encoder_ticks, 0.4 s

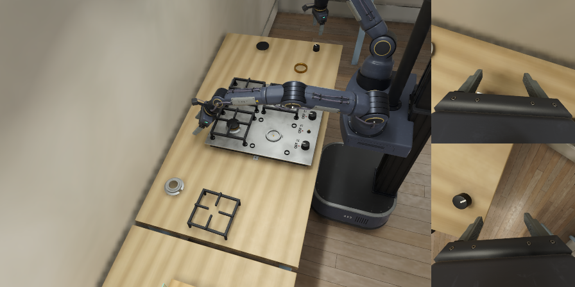R joints 4 40 -55 89 25 51 -91, 401 -517 888, 0 0 -100, 50 -87 0, 88. L joints 12 66 6 36 -38 40 18, 798 361 920, 58 16 -80, 26 -97 0, 87. Torso joints 520. Base. Camera 201 1274 2180, 30 -53 -80, -93 -35 -12
2096,2505,1418,3061,2328,2631,1015,88,2184,2803,2121,2457,1619,2500,2252,87,520,0,0,2048

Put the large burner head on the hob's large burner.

2091,2504,1416,3064,2326,2630,1017,88,2186,2804,2124,2455,1620,2500,2249,87,520,1,18,2049
